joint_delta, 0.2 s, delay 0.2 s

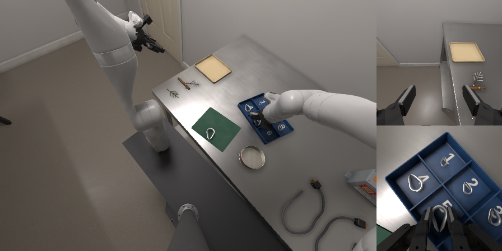R joints 52 38 8 100 0 23 -14, 471 71 36, 29 19 -94, 54 -84 0, 29. L joints -72 23 12 116 -61 64 129, 340 657 167, 72 -13 -68, -12 -99 6, 85. Camera -14 45 685, 29 32 -90, 74 -68 0

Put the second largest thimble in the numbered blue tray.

R500504500503500492500512
